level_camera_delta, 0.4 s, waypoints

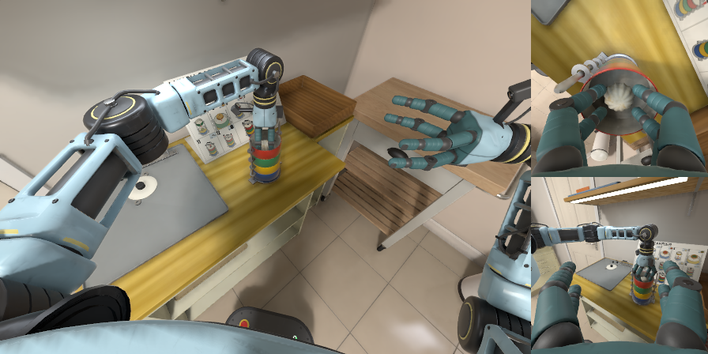R 228 213 272, -95 7 32, 32 3 95, 112, tips 19 -66 131, 19 66 131, -19 66 131, -19 -66 131. L -2 418 474, 1 100 0, 3 0 100, 34, tips 19 25 131, 19 -25 131, -19 -26 132, -19 26 132. Base. Camera 567, 0 78 62, 100 0 0

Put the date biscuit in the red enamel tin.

R500500500500500500500 L500494500500500500501t500500500i500500500m500500500r500500499 B500500500
